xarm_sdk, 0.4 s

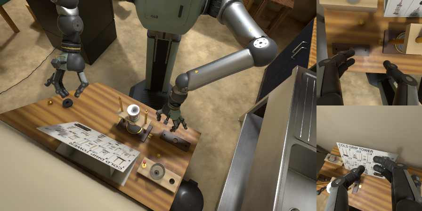R 591 -298 441, 67 0 -74, 1 -100 1, 19, tips 0 -20 144, 23 18 146, 0 18 146, -23 102 129. L 529 87 151, 21 -8 -97, -36 -93 0, 69, tips 0 44 145, 23 -42 146, 0 -43 147, -23 -102 129. Base. Camera 900 13 1039, -46 2 -89, -13 99 9
right.set_servo_cartesian([591.1, -298.4, 441.2, 179.5, -42.2, 1.1])
right.set_gripper_position(131)
right.move_thumb(0.0, -19.7, 144.4)
right.move_index(23.0, 18.3, 146.2)
right.move_middle(0.0, 17.5, 146.2)
right.move_ring(-23.0, 102.2, 129.1)
left.set_servo_cartesian([529.4, 87.3, 151.2, -180.0, -13.1, -21.0])
left.set_gripper_position(467)
left.move_thumb(0.0, 43.9, 144.9)
left.move_index(23.0, -42.2, 146.2)
left.move_middle(0.0, -43.0, 146.8)
left.move_ring(-23.0, -102.2, 129.0)
base.move(0.0, 0.0, 0.0)

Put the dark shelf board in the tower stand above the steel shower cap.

right.set_servo_cartesian([591.4, -298.2, 441.0, 179.4, -42.2, 1.1])
right.set_gripper_position(132)
right.move_thumb(0.0, -19.9, 144.4)
right.move_index(23.0, 18.4, 146.1)
right.move_middle(0.0, 17.6, 146.1)
right.move_ring(-23.0, 102.3, 129.1)
left.set_servo_cartesian([565.3, 138.0, 114.1, -179.9, -2.3, -19.7])
left.move_thumb(0.0, 44.3, 144.9)
left.move_index(23.0, -41.7, 146.1)
left.move_middle(0.0, -42.7, 146.8)
left.move_ring(-23.0, -102.3, 128.9)
